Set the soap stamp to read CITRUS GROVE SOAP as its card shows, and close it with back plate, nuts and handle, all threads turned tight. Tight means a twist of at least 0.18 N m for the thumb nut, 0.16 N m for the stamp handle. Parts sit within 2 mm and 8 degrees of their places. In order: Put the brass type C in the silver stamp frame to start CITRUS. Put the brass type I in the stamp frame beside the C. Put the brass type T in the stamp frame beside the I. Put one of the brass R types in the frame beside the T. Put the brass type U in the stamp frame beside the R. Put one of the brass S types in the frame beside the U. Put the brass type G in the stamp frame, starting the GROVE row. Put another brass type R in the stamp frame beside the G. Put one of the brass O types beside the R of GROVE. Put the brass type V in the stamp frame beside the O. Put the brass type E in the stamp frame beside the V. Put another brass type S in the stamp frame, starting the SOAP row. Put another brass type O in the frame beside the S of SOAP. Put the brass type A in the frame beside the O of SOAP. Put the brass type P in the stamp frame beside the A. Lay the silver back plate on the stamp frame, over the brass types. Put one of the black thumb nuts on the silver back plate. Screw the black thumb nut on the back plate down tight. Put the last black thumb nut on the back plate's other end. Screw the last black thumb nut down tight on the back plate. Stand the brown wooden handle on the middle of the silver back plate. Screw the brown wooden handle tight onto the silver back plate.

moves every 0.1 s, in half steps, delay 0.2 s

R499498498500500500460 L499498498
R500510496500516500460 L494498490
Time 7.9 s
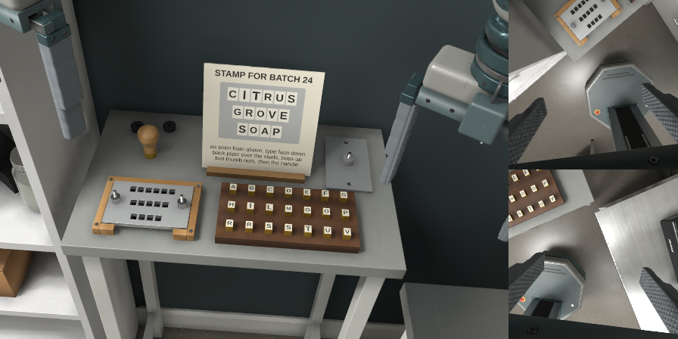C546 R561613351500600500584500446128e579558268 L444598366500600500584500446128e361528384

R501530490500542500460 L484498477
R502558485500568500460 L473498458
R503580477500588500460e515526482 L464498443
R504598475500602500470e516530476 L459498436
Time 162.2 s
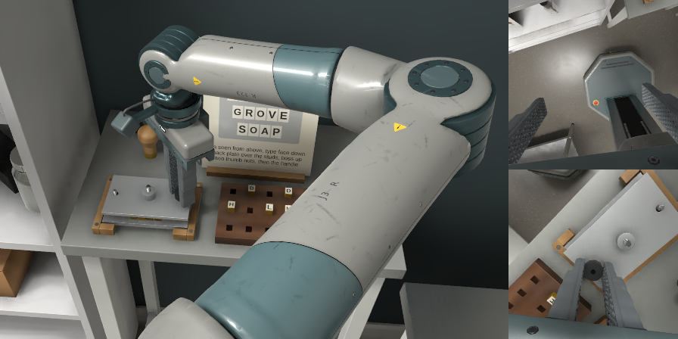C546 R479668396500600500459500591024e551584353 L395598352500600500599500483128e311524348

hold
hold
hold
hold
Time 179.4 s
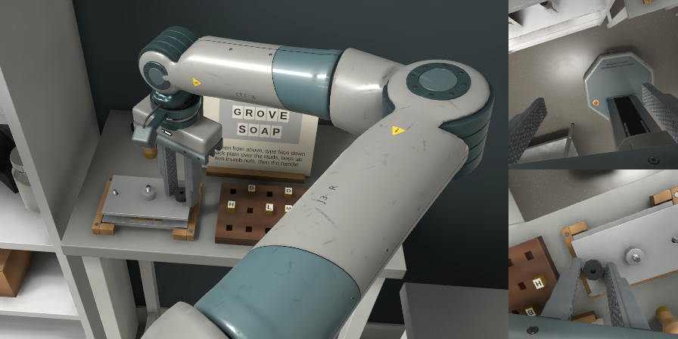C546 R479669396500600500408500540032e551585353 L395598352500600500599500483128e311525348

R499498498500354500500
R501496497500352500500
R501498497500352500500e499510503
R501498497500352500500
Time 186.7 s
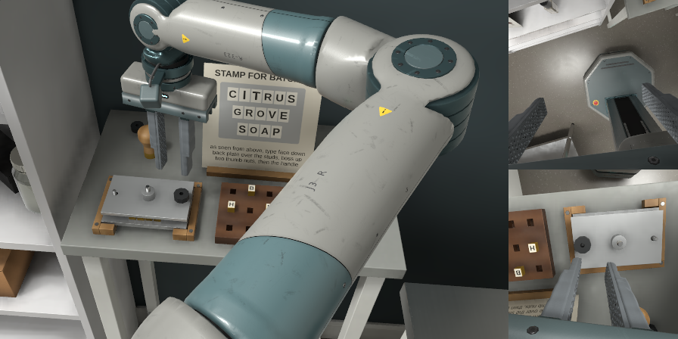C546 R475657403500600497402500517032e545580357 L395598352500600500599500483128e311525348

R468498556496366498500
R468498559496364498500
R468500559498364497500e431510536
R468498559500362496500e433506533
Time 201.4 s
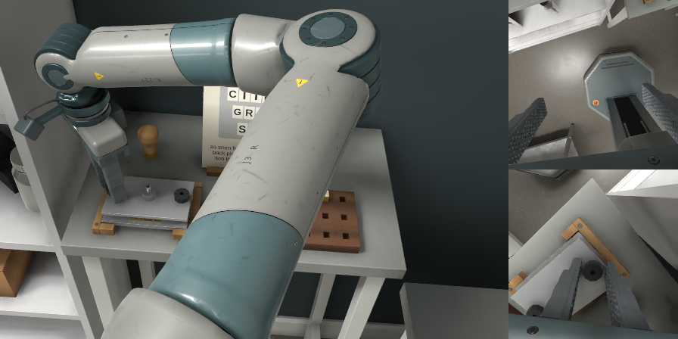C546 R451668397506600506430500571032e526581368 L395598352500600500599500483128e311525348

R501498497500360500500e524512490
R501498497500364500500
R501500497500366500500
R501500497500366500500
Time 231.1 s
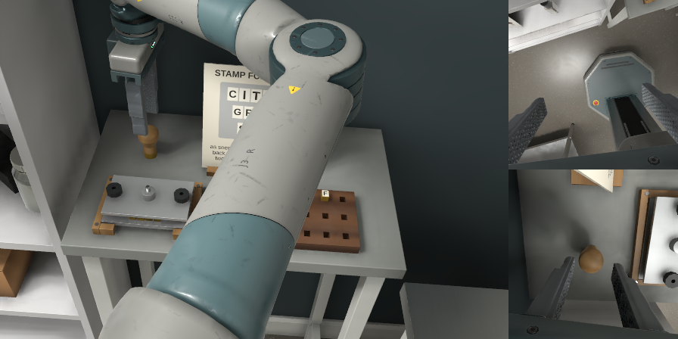C546 R460658430500600500493500400050e522587371 L395598352500600500599500483128e311525348

hold
hold
R500510496500498500500
R500524496
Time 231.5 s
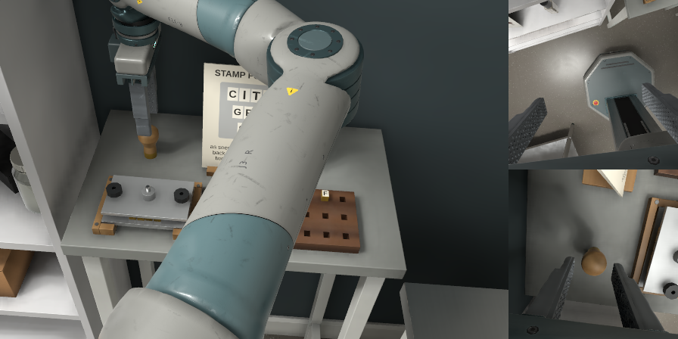C546 R461659430500600500497500400050e522587371 L395598352500600500599500483128e311525348

R500540496
R501546497
R501544497
R501534497
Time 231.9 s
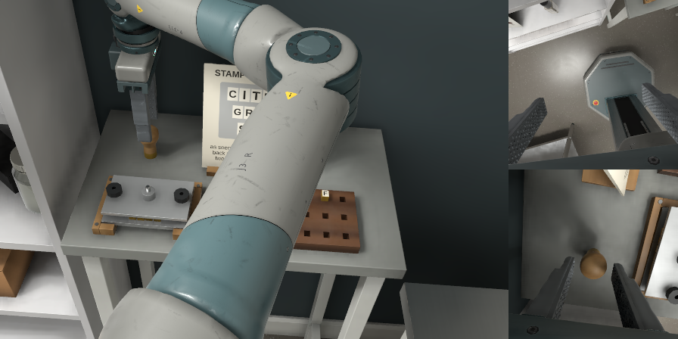C546 R460663430500600500498500400050e522589371 L395598352500600500599500483128e311525348

R501520497
hold
hold
hold
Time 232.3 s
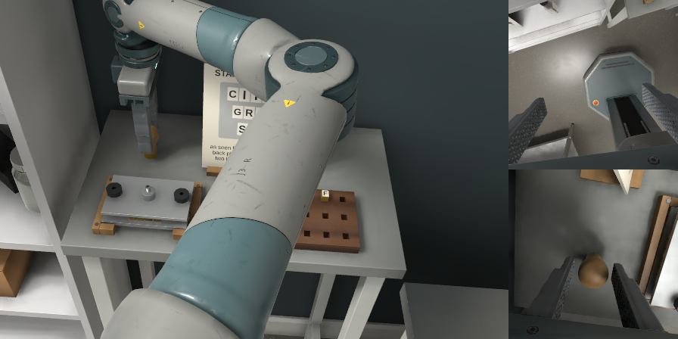C546 R460669430500600500498500400050e522593371 L395598352500600500599500483128e311525348

R501498497500498500460
R501498497500498500460
R501498497500500500460
R501498497500500500490
R501496497500500500490
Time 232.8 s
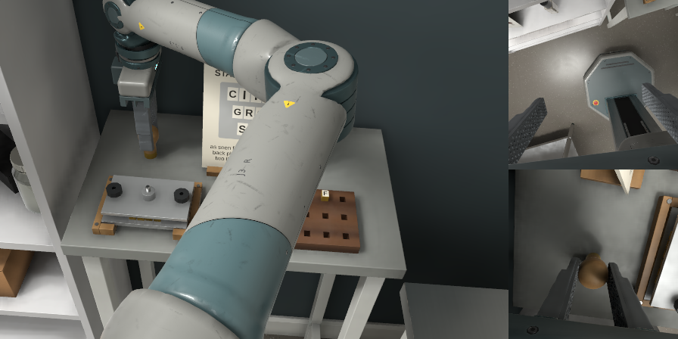C546 R460669430500600500499500400036e522593371 L395598352500600500599500483128e311525348

R501482497500500500490e496484500
R502464499500496500500e496478500
R502450499500472500500e496470498
R501442497500442500500e497478499
R501432495500414500500e498470497
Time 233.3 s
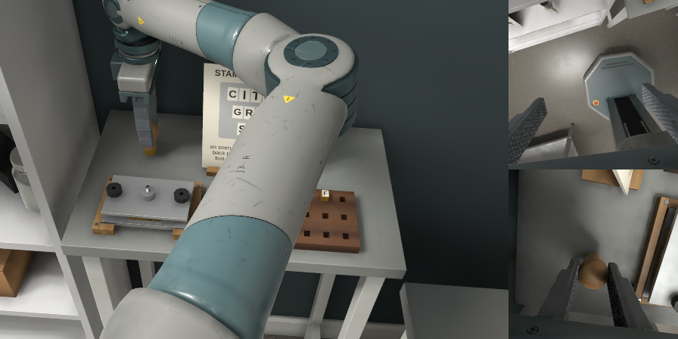C546 R460666430500600500500500400036e522591371 L395598352500600500599500483128e311525348

R502420492500396500500e501466495
R504412479500384500500
R505410462500374500500
R507426438500368500500
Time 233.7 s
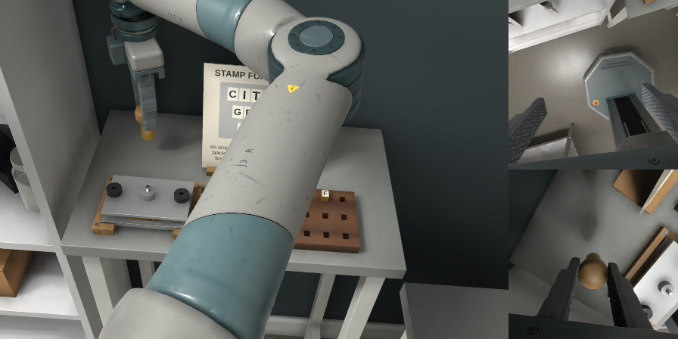C546 R461655429500600500548500412036e522585371 L395598352500600500599500483128e311525348

R511446417500364500500
R513470404500364500500
R516484398499366498500
R513496401499372498500e550508475
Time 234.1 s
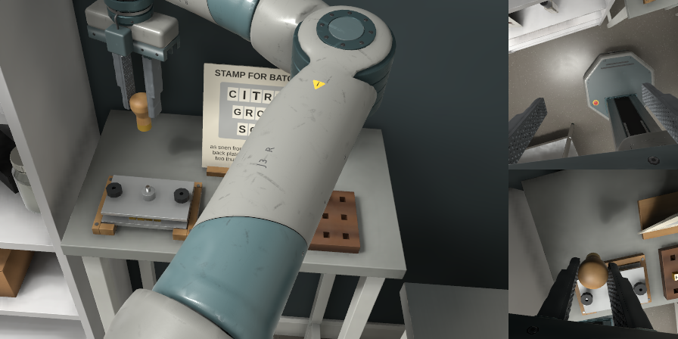C546 R462643419500600501595500470036e528580367 L395598352500600500599500483128e311525348

R511502409497378499500e544508476
R509506425497390499500
R506510440497406499500
R505514462499438498500
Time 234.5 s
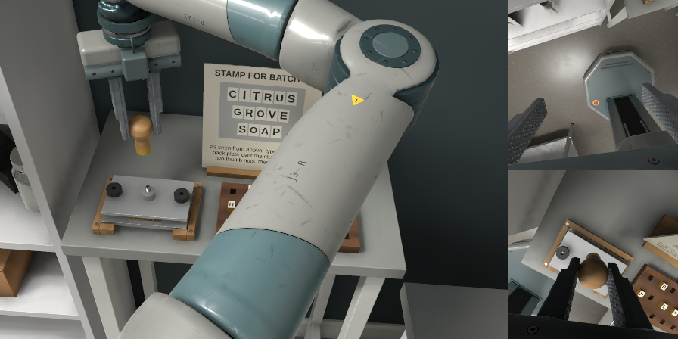C546 R464642402500600501587500550036e539581362 L395598352500600500599500483128e311525348

R502518480500468500500
hold
hold
R501500497
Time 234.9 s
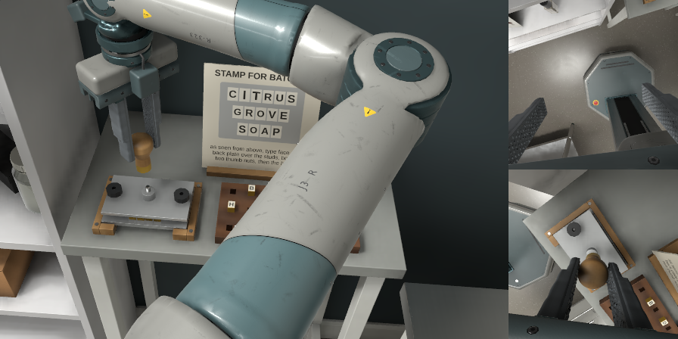C546 R464645398500600500570500571036e541583361 L395598352500600500599500483128e311525348

R501498497500500500500
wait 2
R505510492 Le502492508
R508522490
R508532490
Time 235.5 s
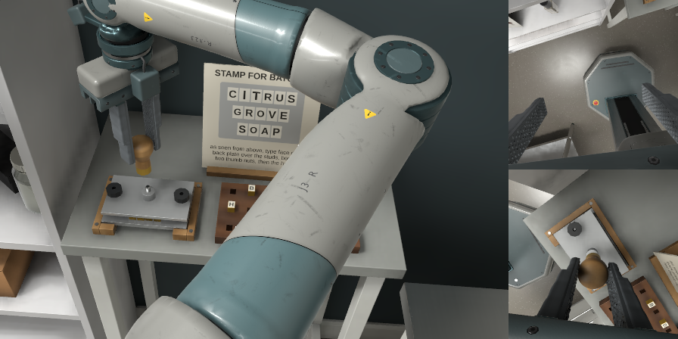C546 R464645398500600500570500572036e541584361 L395598352500600500599500483128e311525348

R505536492
R501532495
R501522497
R501512497
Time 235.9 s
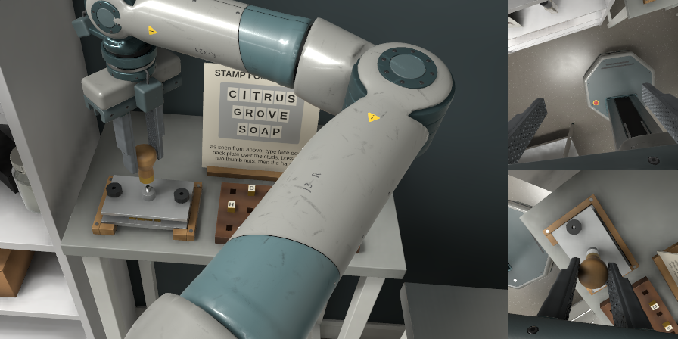C546 R465650396500600500570500572036e542586360 L395598352500600500599500483128e311524348

hold
hold
hold
R499500498
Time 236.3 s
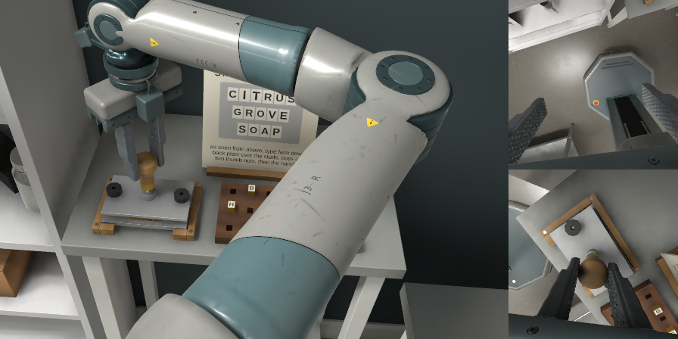C546 R466653396500600500570500572036e542588360 L395598352500600500599500483128e311524348

R499502498
R499504498
R499504498
hold
hold
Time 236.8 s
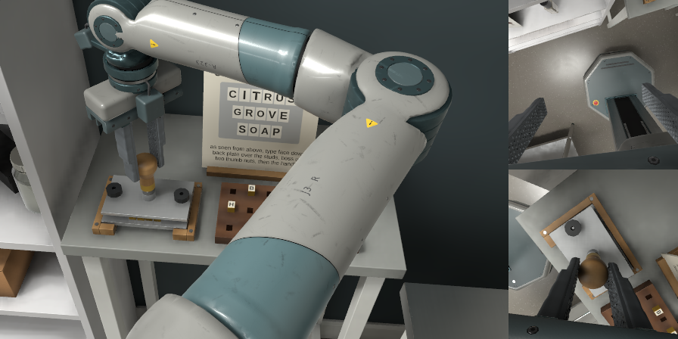C546 R465654396500600500570500572036e542588360 L395598352500600500599500483128e311524348

R502500499
hold
hold
hold
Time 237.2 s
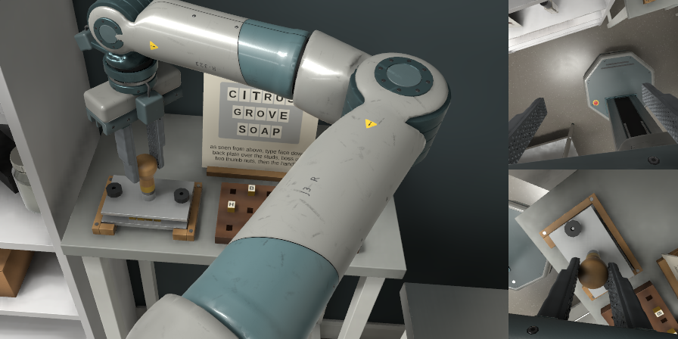C546 R465655396500600500570500572036e542589361 L395598352500600500599500483128e311524348

R501500497500546500500
R501502497500594500500
R501504497500630500500e500496500
R501504497500642500500
R501502497501644502500
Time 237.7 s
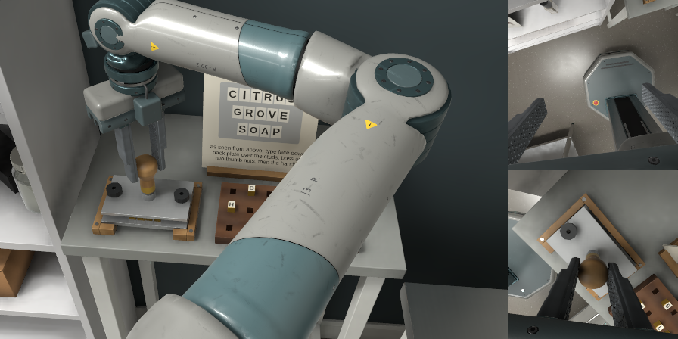C546 R466655396500600500584500555036e542589360 L395598352500600500599500483128e311524348

R501502497501646502500e499490498
R501502497501646502500
R501502497499646503500
R501502497499646503500
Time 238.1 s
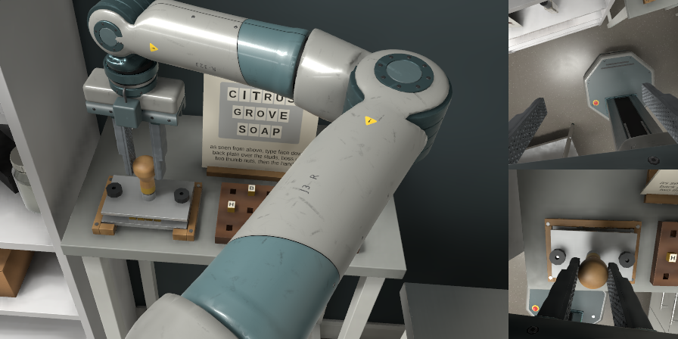C546 R466655396500600500597500475036e542587360 L395598352500600500599500483128e311524348

R501502497501646502500
R501502497501646502500e502492499
R499502498501646502500
R499502498501646502500
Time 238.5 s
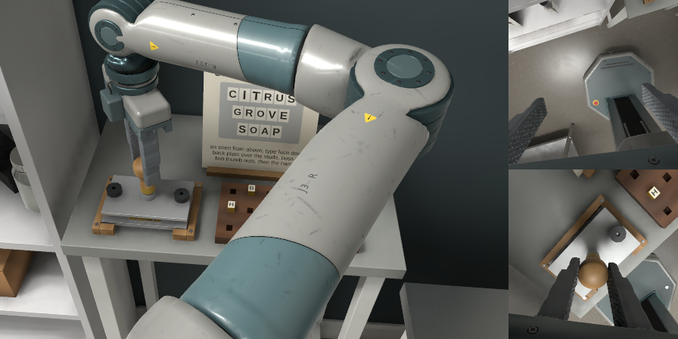C546 R466655396500600500545500411036e542586360 L395598352500600500599500483128e311525348

R499502498501646502500
R499502498500646500500e497486499
R499502498500646500500
R499502498500646500500
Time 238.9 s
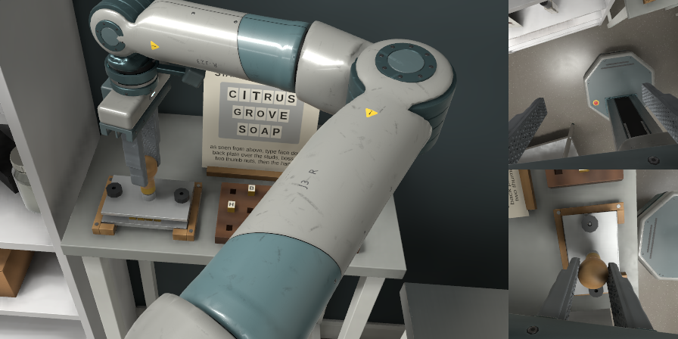C546 R466655396500600500463500407036e542584360 L395598352500600500599500483128e311524348

R499502498500646500500
R499502498500646500500
R499502498500646500500
R499502498500646500500e494484501
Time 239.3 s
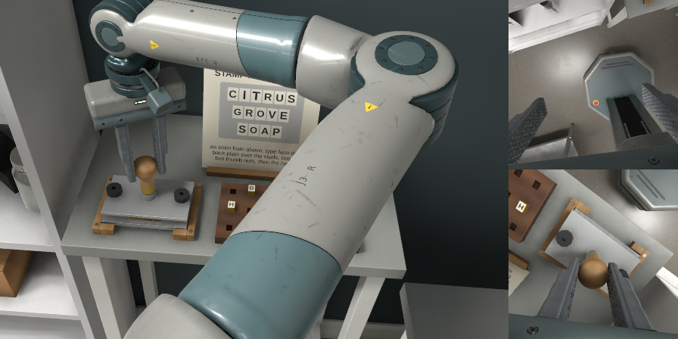C546 R466655396500600500406500467036e542581360 L395598352500600500599500483128e311524348

R499502498500646500500
R499502498500646500500
R499502498500646500500
R500502500500646500500
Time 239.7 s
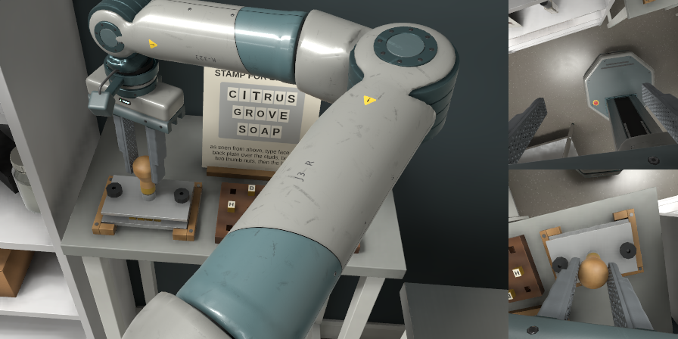C546 R465655396500600500419500558036e541578359 L395598352500600500599500483128e311524348

R500502500500638500500e497486499
R500502500500598500500
R499502498500554500500
hold
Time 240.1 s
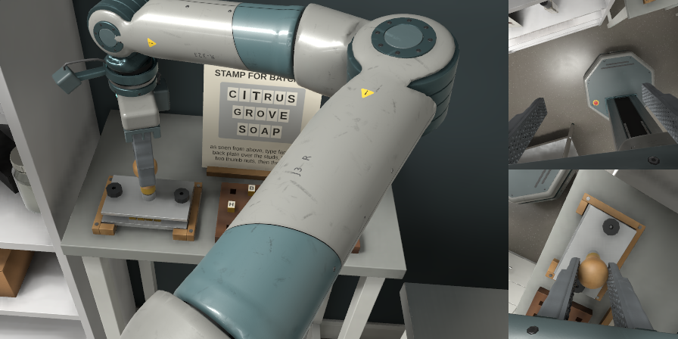C546 R465655396500600500479500598036e541576359 L395598352500600500599500483128e311524348

hold
hold
hold
R499502498500498500510
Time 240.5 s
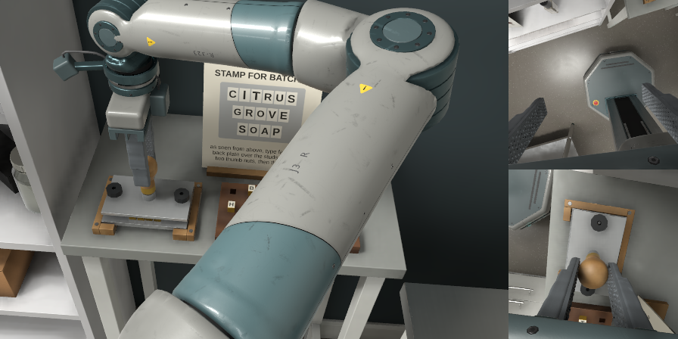C546 R465655396500600500503500600036e541575359 L395598352500600500599500483128e311524348

hold
hold
R501498497
R501496497501476502500
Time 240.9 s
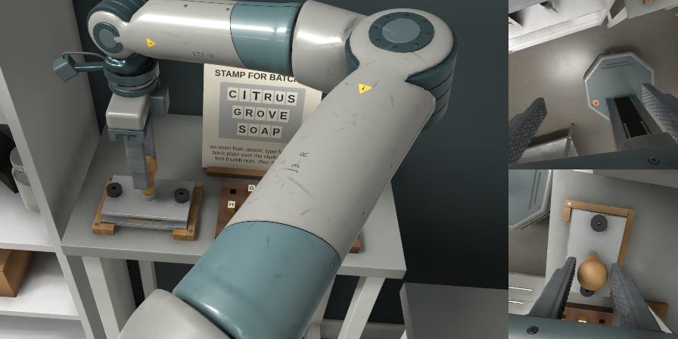C546 R465656396500600500502500600046e541575359 L395598352500600500599500483128e311524348

R502496496500432500500
R502498496500390500500
R502498499500368500500e501514502
R502498499500360500500
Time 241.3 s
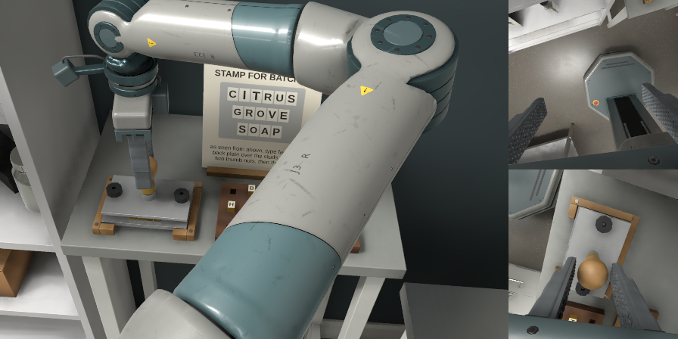C546 R465656396500600500480500598046e541576359 L395598352500600500599500483128e311524348

R502496499502360499500
R501498497502358499500
R501498497500358500500
R501500497500358500500e501514502
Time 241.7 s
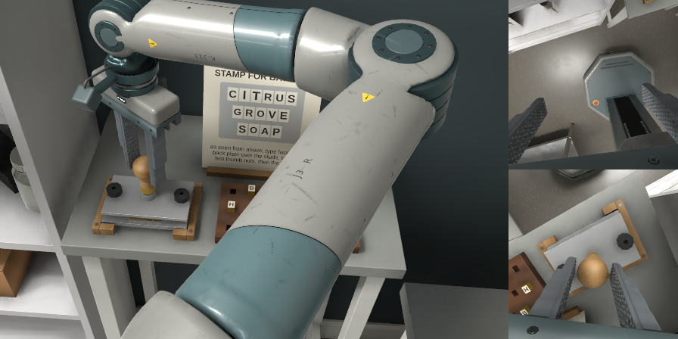C546 R466656396500600500416500554046e541578359 L395598352500600500599500483128e311524348

R501500497500358500500
R501498497500358500500
R499498498500358500500
R499498498500358500500
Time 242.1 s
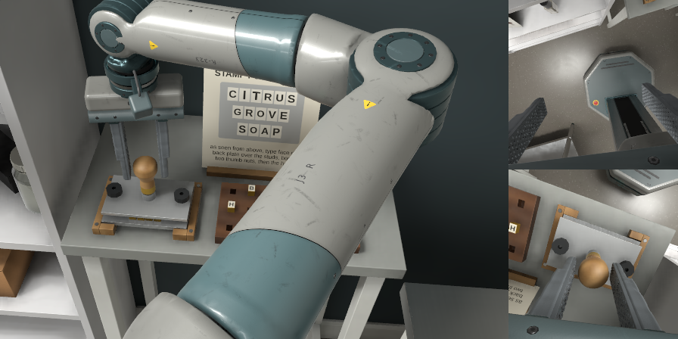C546 R466656396500600500403500474046e542581360 L395598352500600500599500483128e311524348

R501500497500360500500e501512502
R501500497500360500500
R501498497500358500500
R499498498500358500500
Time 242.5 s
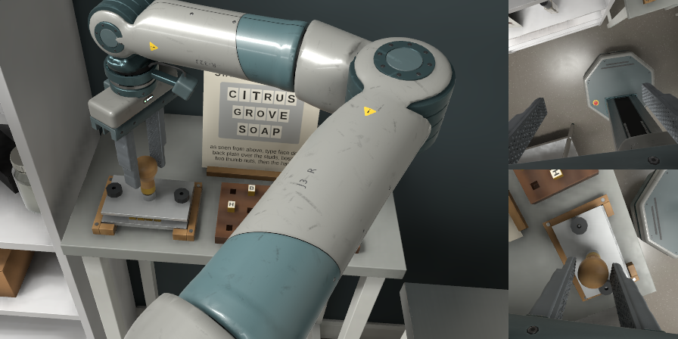C546 R466656396500600500454500411046e542584360 L395598352500600500599500483128e311524348

R499498498500358500500
R501498497500358500500e503512501
R501498497500358500500
R501498497500358500500
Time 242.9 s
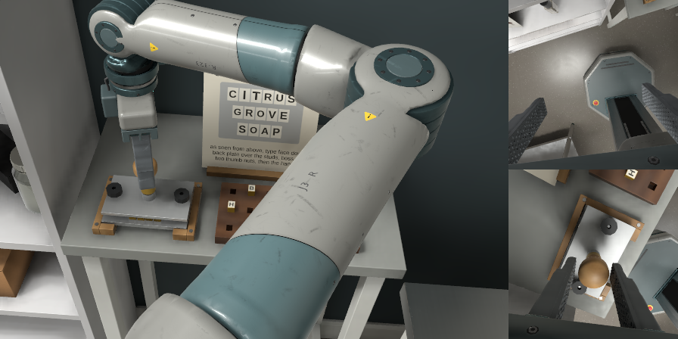C546 R465656396500600500534500406046e542586360 L395598352500600500599500483128e311524348

R501500497500358500500e497506502
R499498498500358500500
R500498500502358499500
R501498497502358499500
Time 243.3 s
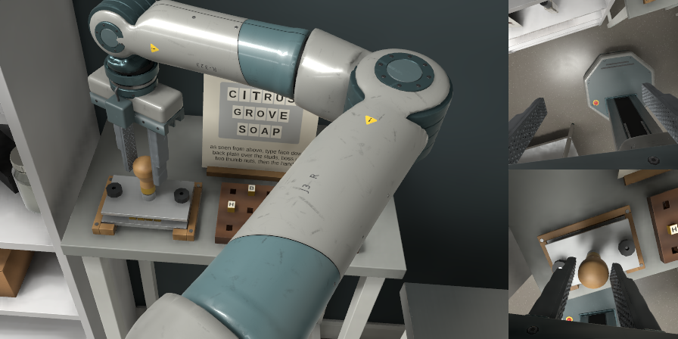C546 R466656396500600500592500462046e542587360 L395598352500600500599500483128e311524348

R501498497500358500500
R501498497500358500500
R502498499500372500500e497504502
R501498497500414500500
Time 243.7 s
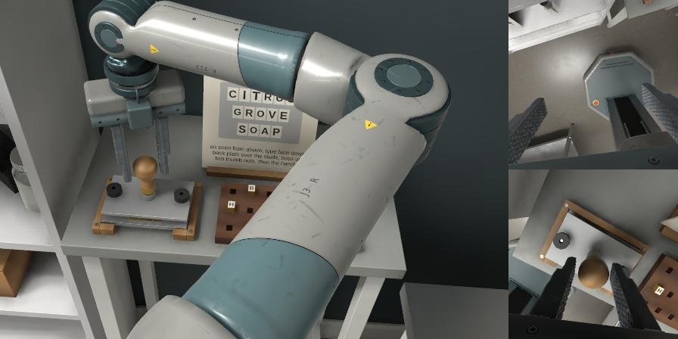C546 R465656396500600500591500542046e542589360 L395598352500600500599500483128e311524348

R501498497
hold
hold
hold
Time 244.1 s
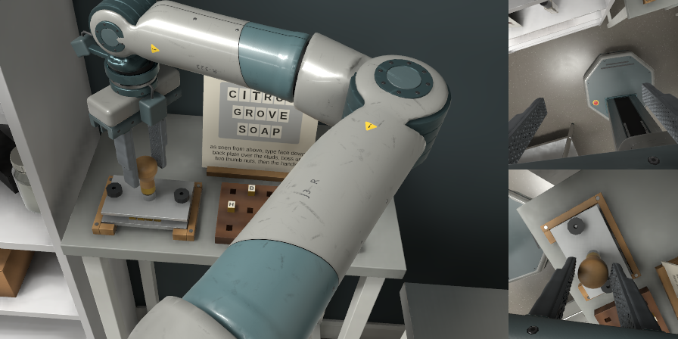C546 R466656396500600500561500579046e543589360 L395598352500600500599500483128e311524348

R499498498502500499460
R499498498502500499460
R499498498500500500490
R499498498500500500490
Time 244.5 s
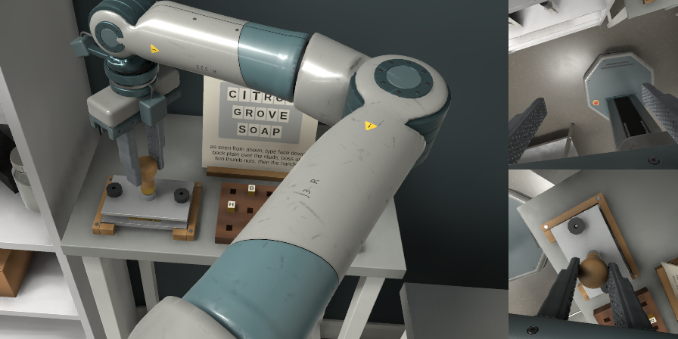C546 R466656396500600500561500579036e542589360 L395598352500600500599500483128e311524348

R499498498500500500490
R499498498501532502500
R499498498501578502500
R499498498500616500500
R499498498500634500500
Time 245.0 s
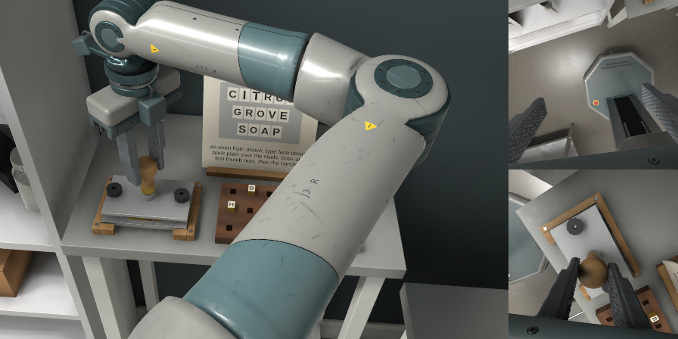C546 R466656396500600500568500574036e542589360 L395598352500600500599500483128e311524348

R499498498500640500500
R499498498500642500500e500490500
R499498498500642500500
R499498498500642500500
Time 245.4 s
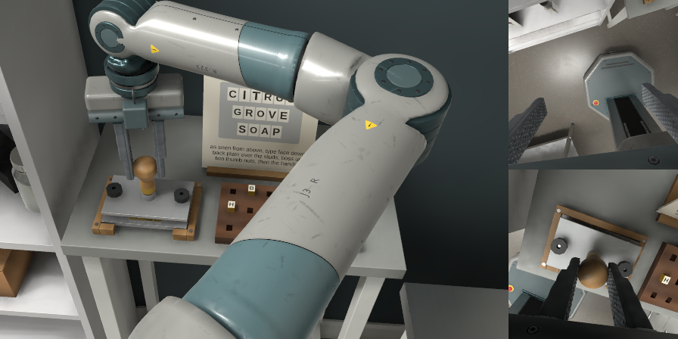C546 R466656396500600500600500506036e542589360 L395598352500600500599500483128e311524348

R499498498500642500500
R499498498500642500500e500492500
R499498498500642500500
R499498498500642500500
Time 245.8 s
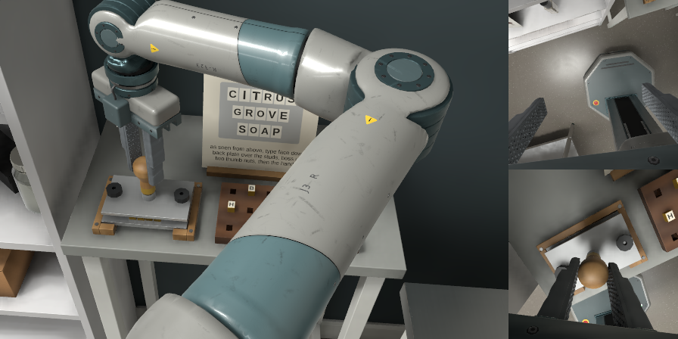C546 R466656396500600500564500424036e542587360 L395598352500600500599500483128e311524348

R499498498501642502500e499488498
R499498498501642502500
R499498498501642502500
R499498498500642500500
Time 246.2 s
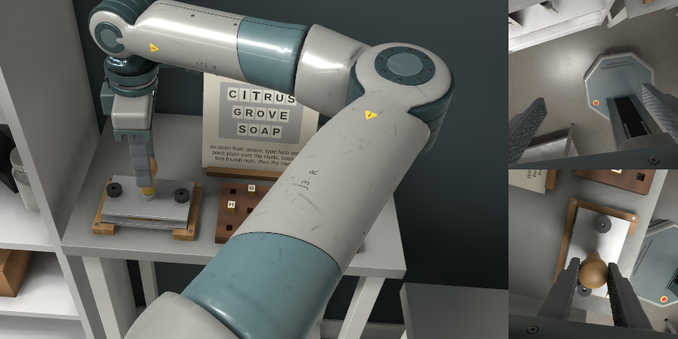C546 R466656396500600500487500401036e542585360 L395598352500600500599500483128e311524348

R499498498500642500500e496486500
R499498498500642500500
R499498498500642500500
R499498498501642502500
